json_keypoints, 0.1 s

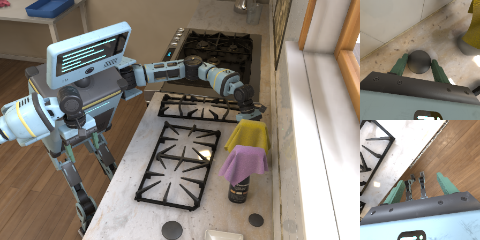R 420 -177 219, 7 0 -100, -2 -100 0, 83. L 663 521 22, 47 -10 -87, -20 -98 0, 60. Base. Camera 1227 -491 997, -56 54 -62, 69 72 1
{"right": {"points": [411.4, -176.5, 338.7, 420.8, -125.1, 219.1, 418.9, -227.9, 219.0]}, "left": {"points": [605.7, 532.6, 126.7, 654.5, 481.6, 21.7, 670.8, 560.2, 21.8]}, "base": [0.0, 0.0, 0.000]}

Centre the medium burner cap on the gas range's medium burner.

{"right": {"points": [425.1, -210.1, 322.7, 453.2, -164.2, 205.6, 449.1, -258.1, 205.5]}, "left": {"points": [586.7, 535.5, 169.0, 636.9, 490.9, 64.1, 650.5, 556.4, 64.1]}, "base": [-0.1, 0.0, 0.000]}
